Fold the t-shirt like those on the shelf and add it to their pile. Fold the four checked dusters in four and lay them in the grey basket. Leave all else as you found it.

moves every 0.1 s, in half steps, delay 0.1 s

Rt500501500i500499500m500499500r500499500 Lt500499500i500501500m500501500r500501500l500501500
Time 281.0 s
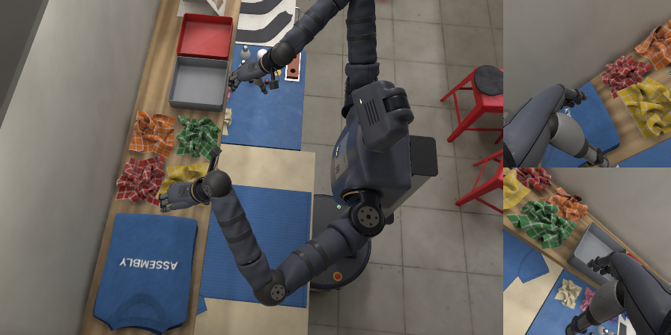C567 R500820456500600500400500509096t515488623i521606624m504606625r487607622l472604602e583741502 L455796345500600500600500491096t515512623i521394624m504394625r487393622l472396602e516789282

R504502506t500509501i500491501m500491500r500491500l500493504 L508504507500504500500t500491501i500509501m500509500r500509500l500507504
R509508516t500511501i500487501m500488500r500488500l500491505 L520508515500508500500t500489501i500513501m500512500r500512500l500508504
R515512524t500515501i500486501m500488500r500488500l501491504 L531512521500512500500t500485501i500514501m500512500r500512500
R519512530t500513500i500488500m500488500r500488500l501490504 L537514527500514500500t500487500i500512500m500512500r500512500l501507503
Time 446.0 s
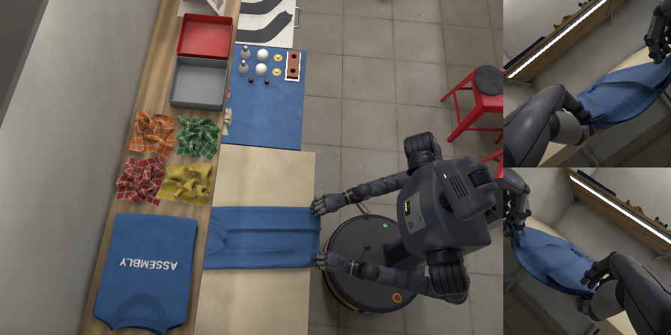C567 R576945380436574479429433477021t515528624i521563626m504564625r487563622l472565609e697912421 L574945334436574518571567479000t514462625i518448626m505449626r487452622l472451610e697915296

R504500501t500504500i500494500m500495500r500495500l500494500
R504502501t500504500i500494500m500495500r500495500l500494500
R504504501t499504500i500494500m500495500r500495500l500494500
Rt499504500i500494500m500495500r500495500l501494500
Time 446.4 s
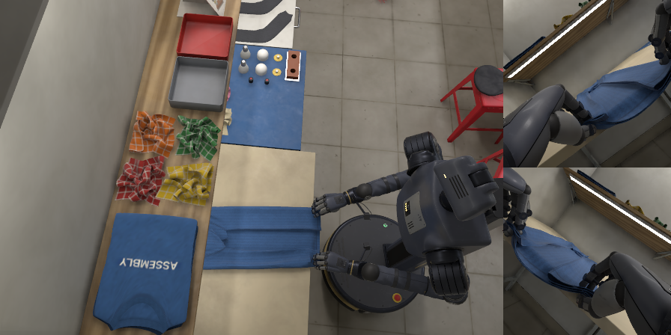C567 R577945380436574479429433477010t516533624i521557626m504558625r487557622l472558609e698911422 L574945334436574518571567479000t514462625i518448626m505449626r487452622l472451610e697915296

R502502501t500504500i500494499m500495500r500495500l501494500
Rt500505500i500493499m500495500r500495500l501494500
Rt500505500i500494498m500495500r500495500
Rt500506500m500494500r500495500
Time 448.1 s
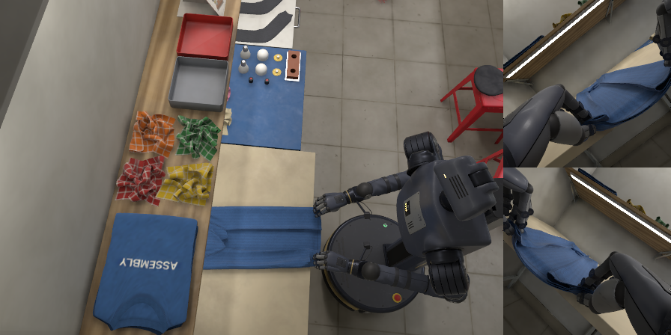C567 R577942380438576480428435476000t515535625i523550626m505551626r487547622l473549610e698911420 L573942334438576518573565479000t514462625i518448626m505449626r487452622l472451610e697915297

R494472500502500494500e500502470 L496474501498500493500
R492472499503500492500e496504467 L496474499498500493500
R492474499503500492500e493506470 L496474499498500493500
R490474499503500492500e489508471 L492474499498500493500
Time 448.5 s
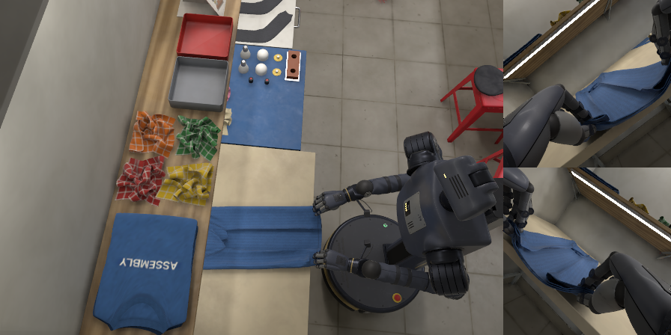C567 R575937380443580481424440475000t515536625i523550626m505551626r487547622l473549610e698912415 L573937334442580517577560478000t514462625i518448626m505449626r487452622l472451610e696915301

R488472498503500492500e482510477 L490474499497500490500
R482472498503500491500e472516488 L488474498497500490500e474510508
R477472499503500491500e461520497 L484472499497500490500e466514495
R473472499503500491500e453522503 L479472499497500490500e456518487
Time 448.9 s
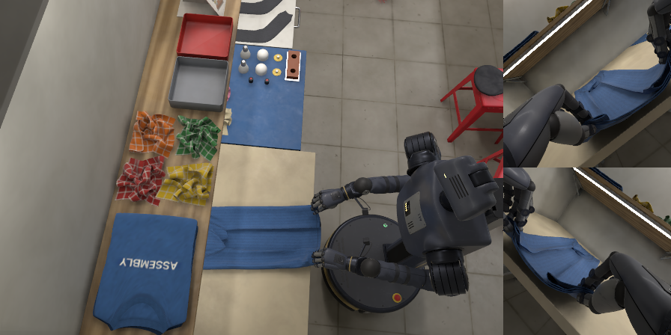C567 R572931380448584483420445474000t515536625i523550626m505551626r487547622l473549610e694914410 L571931333448584515581554476000t514462625i518448626m505449626r487452622l472451610e693917304

R473472499504500489500e445524507 L477472499498500489500e449520483
R473474497504500489500e442524514 L477474499498500489500e446518477
R473476497503500491500e442520520 L479476499497500490500e445516475
R477480499503500492500e449516521 L482480498498500493500e451512475
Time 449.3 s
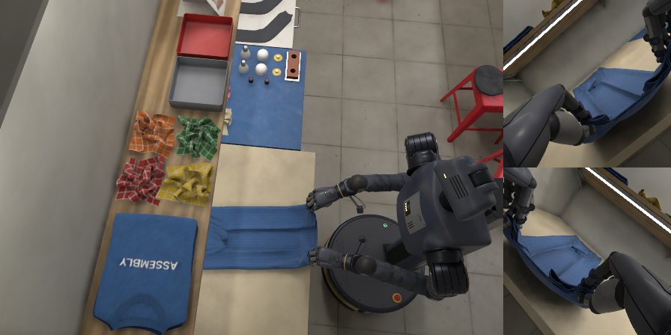C567 R566925380455588485416453473000t515536625i523550626m505551626r487547622l473549610e683919412 L566925333455588513585547476000t514462625i518448626m505449625r487452622l472451610e682921300

R484484499502500494500e459512516 L486484497498500495500e460508480
R490490499e473506510 L492488499e474504489
L498494499501500498500e489502496
Le498500499
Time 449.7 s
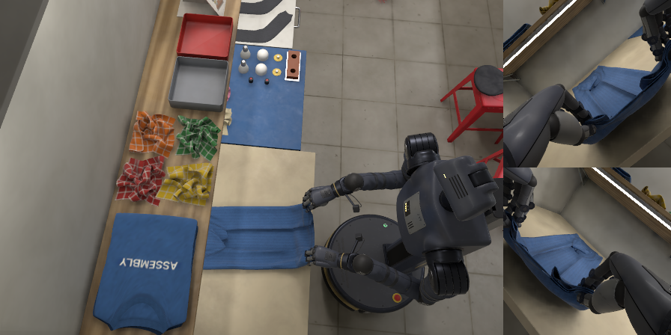C567 R563922380458590487415456472000t515536625i523550626m505551626r487547622l473549610e674922415 L563922333458590512586544475000t514462625i518448626m505449625r487452622l472451610e673923296

hold
hold
hold
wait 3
R491494501501500498500e481504506 L491496501498500499500e482502492
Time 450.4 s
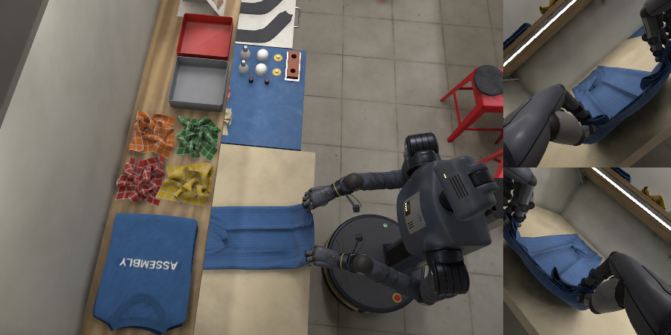C567 R563923380458590486415456472000t515536625i523550626m505551626r487547622l473549610e673922415 L564922333458590512586544475000t514462625i518448626m505449625r487452622l472451610e673923296

R480488502e463506515 L480490502e463504483
R472486501501500496500e451506526 L472486501499502497500e450504474
R470484500e442504533 L468484502499502496500e440502467
R468482502501500496500e435502535 L466482501499502496500e432500464
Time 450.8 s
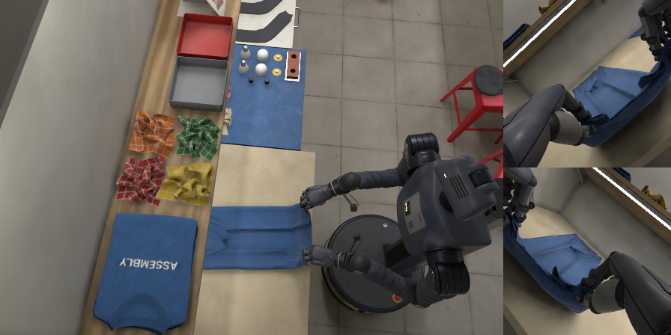C567 R560921380459590487414457472000t515536625i523550626m505551626r487547622l473549610e667923418 L560920333459590512587543474000t514462625i518448626m505449625r487452622l472451610e666924293

R465480503501500496500e431500536 L466480501499502496500e430496463
R463480502501500496500e431494534 L464480500499502496500e432490464
R465480503501500496500e441494518 L464482500e434486465
R468482502e451496502 L466484499499502497500e440484467
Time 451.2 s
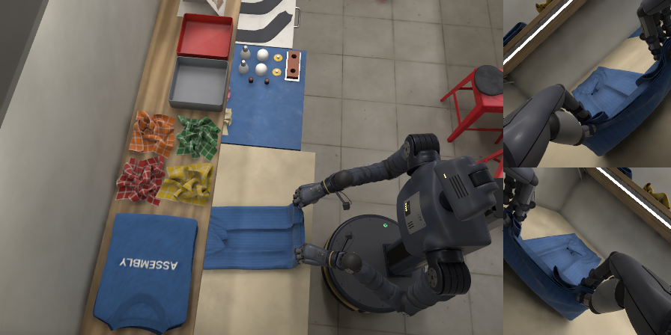C567 R552916380462592488413460472000t515536625i523550626m505551626r487547622l473549610e652923426 L552916333462592512588540473000t514462625i518448626m505449625r487452622l472451610e651923285

R473484499499500497500 L472484501499502497500e449488483
R477486500501500498500 L477486500
R482490502501500498500 L483488501501502498500
R491494501 L491494501
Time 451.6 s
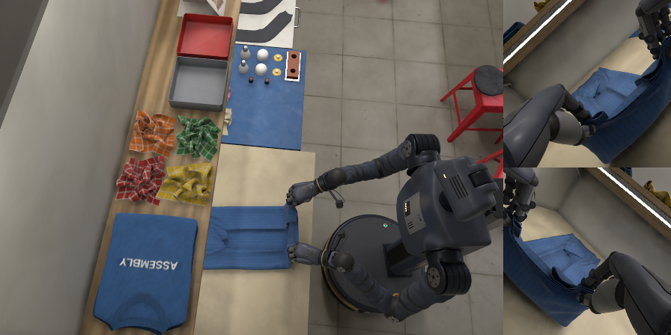C567 R546913381464592488412462471000t515536625i523550626m505551626r487547622l473549610e643922426 L546913333464592511588538472000t514462625i518448626m505449625r487452622l472451610e640920281

L498498499
hold
hold
hold
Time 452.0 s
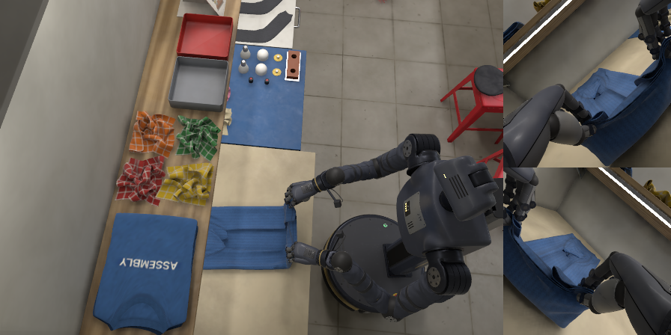C567 R545912381464593488412462471000t515536625i523550626m505551626r487547622l473549610e641922426 L545912333464593512588537471000t514462625i518448626m505449625r487452622l472451610e638920281

hold
hold
B504500500
B513500500
B525500500
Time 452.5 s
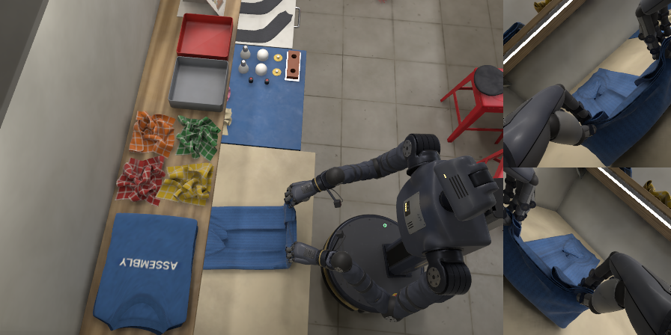C567 R544912381464593488412462471000t515536625i523550626m505551626r487547622l473549610e640922426 L544912333464593512588538471000t514462625i518448626m505449625r487452622l472451610e638920281

B535500500
B544500500
B552500500
B559500500
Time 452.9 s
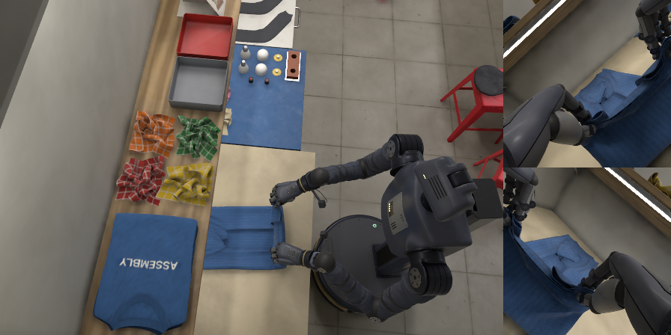C567 R527912380464593488412462471000t515536625i523550626m505551626r487547622l473549610e626922425 L527912333464593512588538471000t514462625i518448626m505449625r487452622l472451610e623920280

B563500500
B565500500
B565500500
B563500500
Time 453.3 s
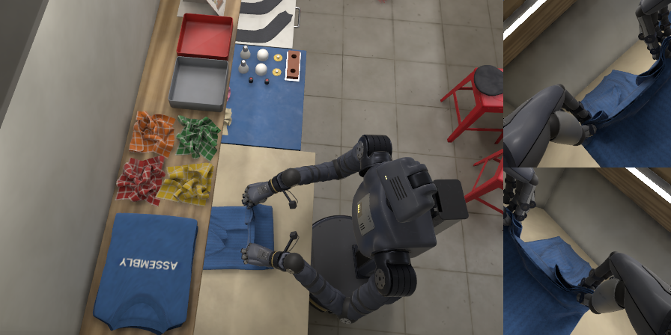C567 R499912379464593488412462471000t515536625i523550626m505551626r487547622l473549610e599922424 L499912332464593512588537471000t514462625i518448626m505449625r487452622l472451610e596920279

B560500500
B555500500
B548500500
B539500500
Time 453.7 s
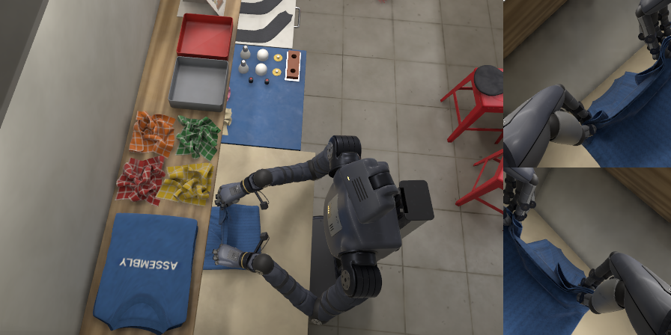C567 R473913378464593488412463471000t515536625i523550626m505551626r487547622l473549610e572922423 L473913331465593512588537471000t514462625i518448626m505449625r487452622l472451610e569920278

B529500500
B519500500
hold
hold
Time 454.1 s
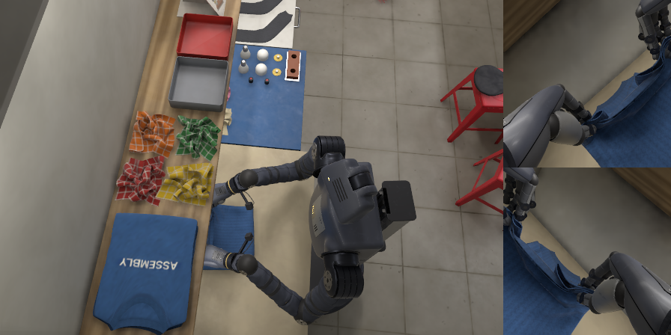C567 R461913378464593488412463471000t515536625i523550626m505551626r487547622l473549610e558922423 L461913330465593512588537471000t514462625i518448626m505449625r487452622l472451610e555920278

hold
hold
hold
hold
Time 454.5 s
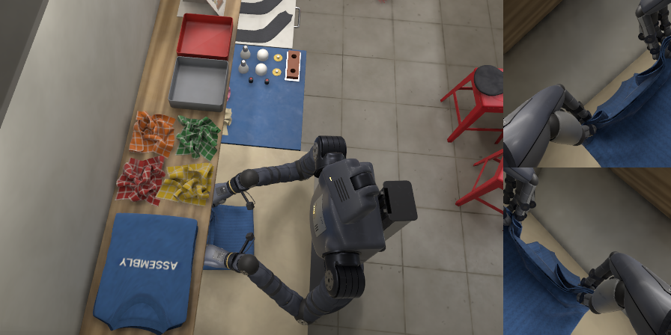C567 R462912378464593488412462471000t515536625i523550626m505551626r487547622l473549610e558922423 L462912330464593512588538471000t514462625i518448626m505449625r487452622l472451610e555920278

hold
hold
hold
hold
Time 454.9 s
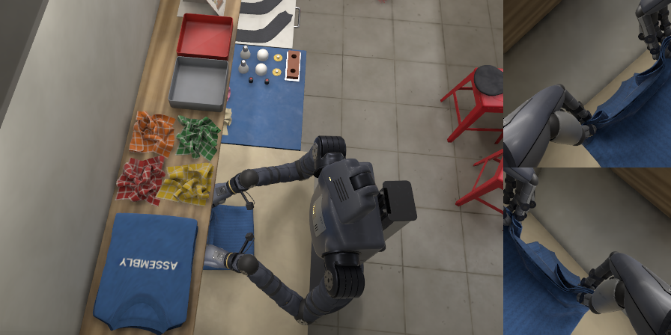C567 R462912378464593488412462471000t515536625i523550626m505551626r487547622l473549610e558922423 L462912330464593512588538471000t514462625i518448626m505449625r487452622l472451610e555920278

R489504501501500498500 L489504501499500497500
R478506501501500496500 L478506501499502496500
R468508502502498494500 L468510502498502493500
R464512500503498492500 L463512502498502493500
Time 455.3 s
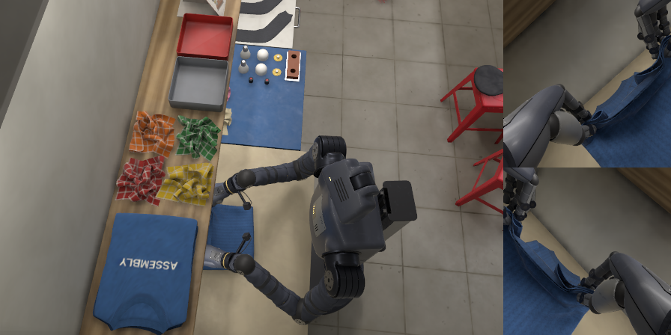C567 R459913378466593489411464471000t515536625i523550626m505551626r487547622l473549610e556921423 L459913330467594512589535470000t514462625i518448626m505449625r487452622l472451610e553919278

R461512502503498492500 L461512502496502492500
R460512501503498491500e454484512 L460512501496502492500e456480493
R457514502503500491500e448478522 L457514502496502492500e450474481
R455516502503500491500e451478513 L453516501497502490500e453474490
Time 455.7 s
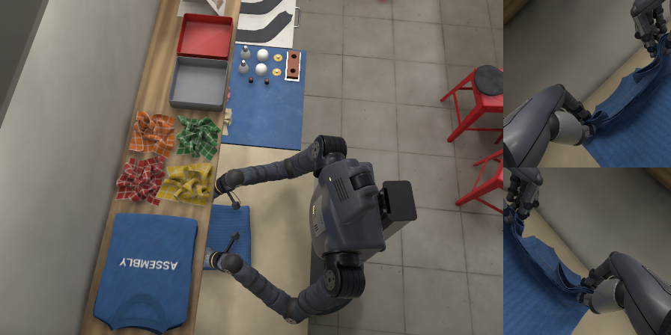C567 R450916378473596491409471469000t515536625i523550626m505551626r487547622l473549610e547919423 L450916331473596510590529468000t514462625i518448626m505449625r487452622l472451610e544916278

R455516502503498491500 L453514501497502490500e458478505
R456514500503498491500 L457514502497502490500m500507497e459480509
R458514500503498491500 L459516503497502490500e458476500
R460516501505498491500 L459516503497502490500e456468491
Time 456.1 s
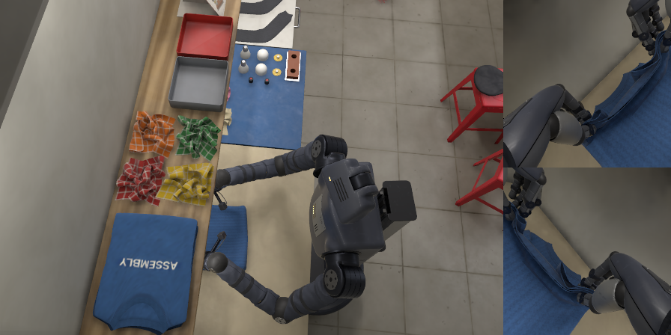C567 R441920378480598493408479467000t515536625i523550626m505551626r487547622l473549610e536914424 L441920331480598507592521466000t514462625i518448626m505449626r487452622l472451610e534911278

R463516502505500491500 L462514500496502492500e463470498
R468514500503500492500 L468514500496502492500e468478506
R473514499503498492500 L472514503497502490500e467476504
R473514499503498491500 L472514501497500490500e465470497
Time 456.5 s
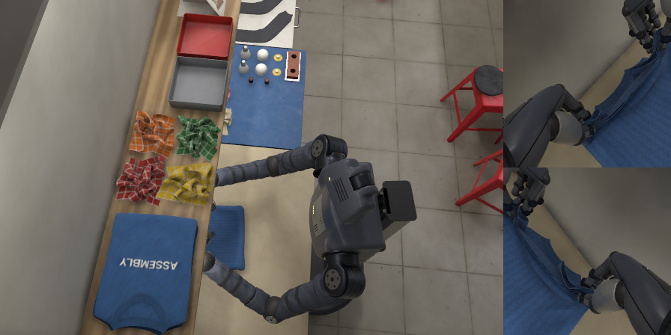C567 R433924379487599495407486466000t515536625i523550626m505551626r487547622l473549610e529910422 L433924331487599505592513464000t514462625i518448626m504449626r487452622l472451610e526905278

R473516499504500489500e468476502 L473516499497500490500e470472502
R475518500504500489500e465472511 L475520500495502490500
R473520504506500489500e467474504 L473518504495502490500
R474520502504500489500e471476492 L474518502496502488500
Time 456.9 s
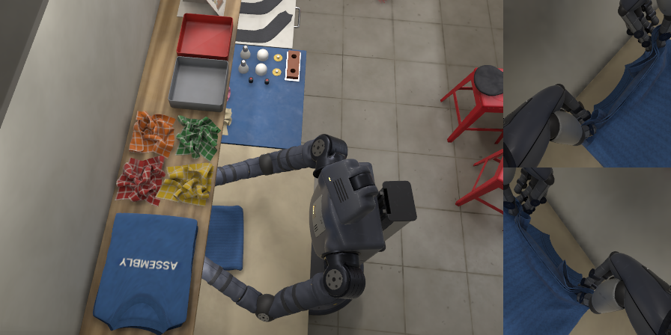C567 R427928379496600498406496465000t515536625i523550626m505551626r487547622l473549610e521905422 L427928331495600502593505463000t514462625i518448626m504449626r487453622l472451610e519899279

R477518499504498489500e470472494 L476518502496502488500
R477518499504498489500e468468500 L477520500495500490500
R477518500505500491500e470470494 L478518501495500490500
R478518501505500491500 L478518501495502490500
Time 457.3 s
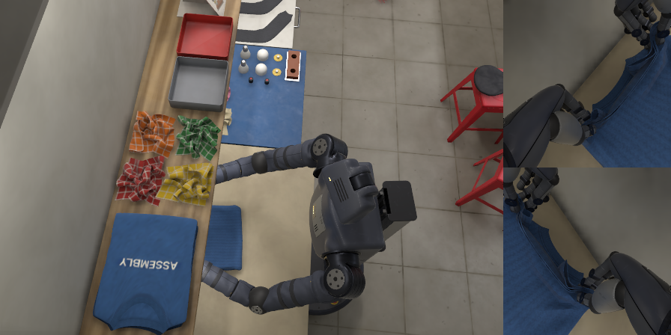C567 R422932379505600502407505465000t515536625i523550626m505551626r487547622l473549610e514899421 L422932332505600498592495462000t514462625i518448626m504449626r487453622l472451610e513893285

R482518498503500491500 L478516501497502490500
R484516499503500491500 L483516501497500490500
R484514499503500492500 L485514501496500492500
R485512501504500493500 L485512501496500494500
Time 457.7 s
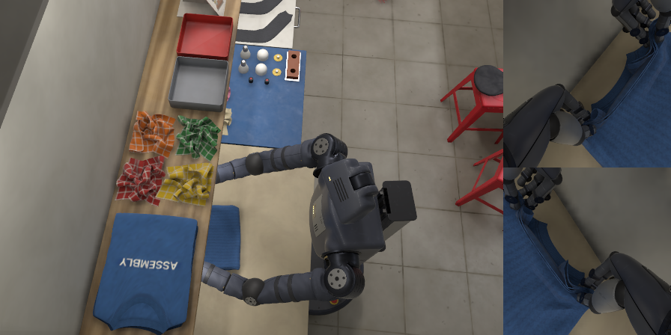C567 R419936379512599504407513465000t515536625i523550626m505551626r487547622l473549610e509893417 L418936332512599495591487462000t514462625i518448626m504449626r487453622l472451610e507887291

R489508501504500495500 L487508500498500495500
R492506499501500496500 L492506499
L496504501498502499500
hold
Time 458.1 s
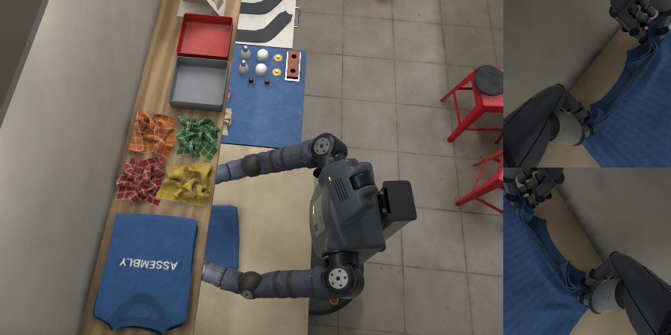C567 R416938379516599506408517465000t515536625i523550626m505551626r487547622l473549610e505889413 L416938332516599494591483462000t514462625i518448626m504449626r487453622l472451610e504881296

L500500500500500500500
hold
hold
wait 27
R500500500499498502500t502525491i497488495m500494497r500501500l499501500 L500498500501500503500t503477491m500506497r500499500l500499500
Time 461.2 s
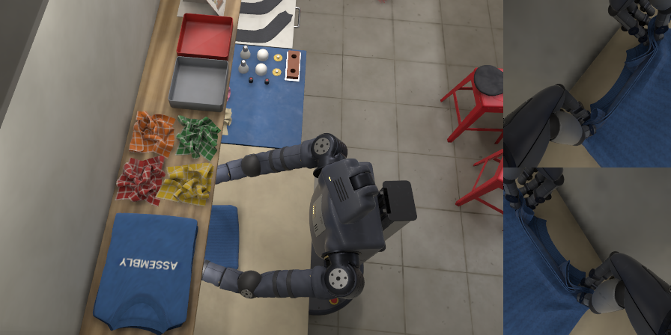C567 R416938379516599506408517465000t515536625i523550626m505551626r487547622l473549610e505889413 L416938332516599493591483461000t514462625i518448626m504449626r487453622l472451610e504881297

R498500499499498504500t501513495i498498499m499502499r500508501l499505500 L499498502502500505500t502489495i502505498m500498499r500492501l499495500
R498500499498500506500t500496499i499512501m499513500r499520502l498520501 L498500499502500505500t501505499i502488501m500487500r499482500l499484501
R498500499497500508500t500488499i499517500m500514499r500520500l499521501 L497502501502500507500t501514499i503483499m500486499r499480500l500478500
R500500500497500509500t500485500i499519499m501516500r501512499l500515500 L497502501503500510500t500516500m500484499r501485500
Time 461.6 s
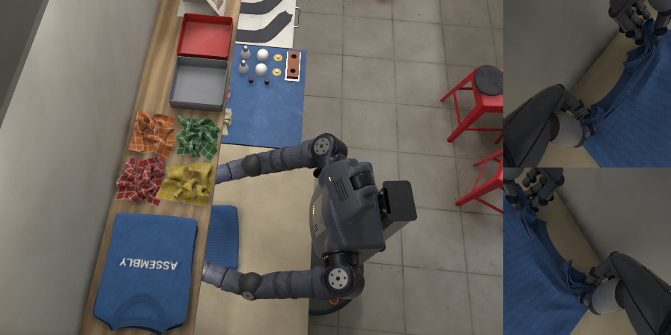C567 R416938379512599505408513464006t515536624i521556626m504558625r487560623l471560610e506890414 L415938332512599495591487461006t515463624i520443627m504442625r487441622l471442610e505882296

R498500499497500509500i500512499r501507498l501506499 L497500503505500510500i501489499m500490500r501492499l501491499
R499498497497500509500t500496500i500505499m500505500l501504499 L497500501506500508500t500504501i500496500m500495501l501497499
R499500497497500509500i501500500l501503499 L496500501503500510500i500499500
R496500499495500509500i500499500 L496500501503500510500t500499500r500499500
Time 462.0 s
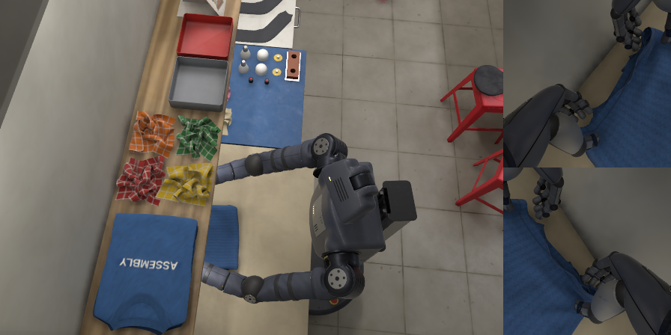C567 R415938379505600502407506464033t515523624i521571625m504570625r488570622l472571610e508893416 L414938333505600498592494461033t515477624i521429625m504430625r487430621l472428609e507886293

R496500499495500509500 L496500501503500510500
R496500501496500511500 L494500500505500510500
R493500502496500511500 L492500499505500510500
R489498501496500511500 L488500498505500510500
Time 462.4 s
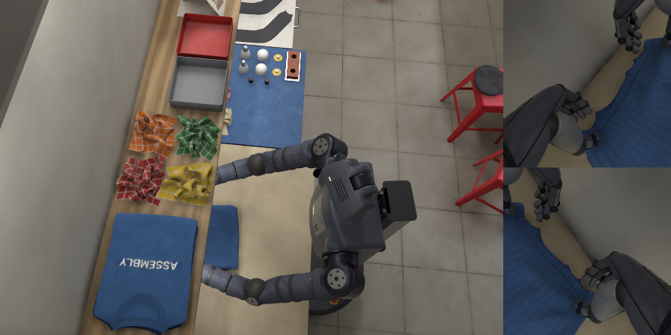C567 R414938379497600499407497464032t515523624i521570625m504570625r487570621l472572609e511896417 L412938333498600501592503461031t515476624i521430625m504430626r487430621l473428609e509889291

R485498499496500511500 L485498499504500512500
R485498501494500511500 L485498499504500512500
R485500501494500511500 L484498499504500512500
R487498502496500511500 L485498499505500510500
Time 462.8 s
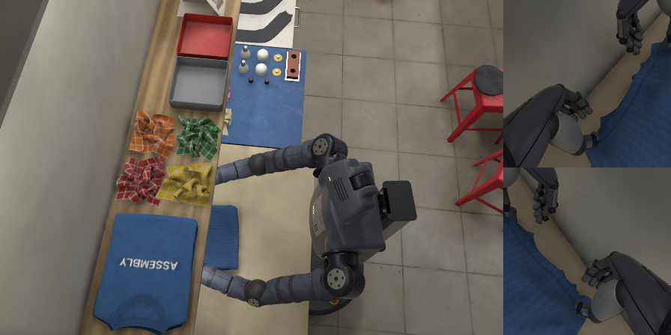C567 R410938379489599496407488464032t515523624i521570625m504570625r487570621l472572609e512897418 L409938333489599504591512461032t515476624i521430625m504430626r487430621l473428609e510890291

R487498500496500511500 L489498501505500510500
R491498501497500509500 L492498499503500510500
R496498501497500508500 L494498498504500508500
R498492499498500506500 L498490499502500505500
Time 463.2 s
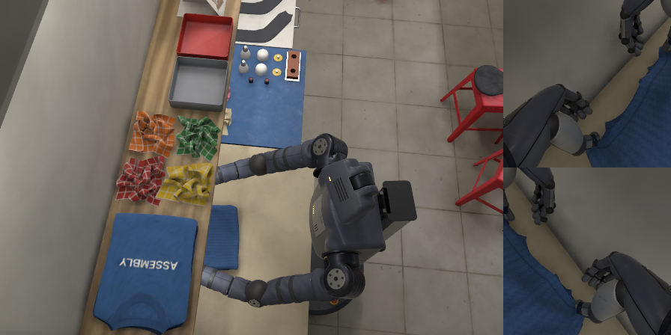C567 R408937379482598493409480465032t515523624i521570625m504570625r487570621l472572609e513898418 L406937333482598508590520461032t515476624i521430625m504430626r487429621l473428609e510891290

R503484499498500506500 L502484501502500505500
R504476499 L504476501502500505500
R504470501499500504500 L504472499501500504500
R504468501499500504500 L505470498501500503500
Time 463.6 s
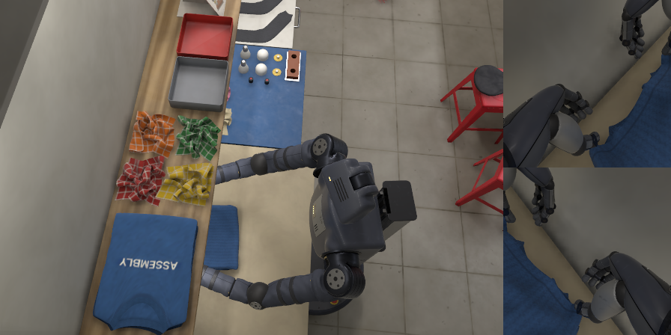C567 R408933378478597492409477465032t515523624i521570625m504570625r487570621l472572609e514899419 L406933333478597509589524462032t515476624i521430625m504430626r487429621l473428609e512893289

R506470502 L504470499501500503500
R504474501497500501500 L504472499
R503478499 L504478499
R503490499499500502500 L502488501502500501500
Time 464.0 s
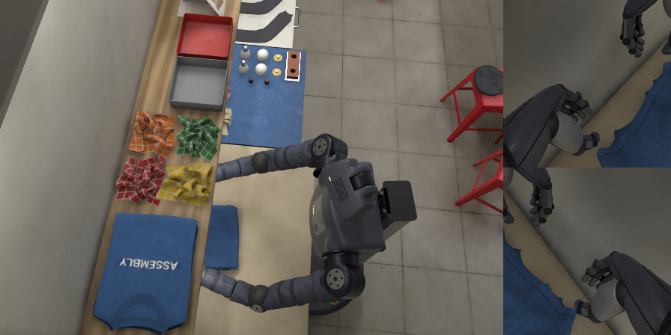C567 R408927379476597491410474465032t515523624i521570625m504570625r487570621l472572609e514899421 L407927333476597510589525462032t515476624i521430625m504430626r487429621l473428609e513893286

L500496500
hold
hold
R510496514t500496500i500504500m500505500r500505500l500504500 L504500501498498499500t500505500i500496500m500496499r500496500l500495500
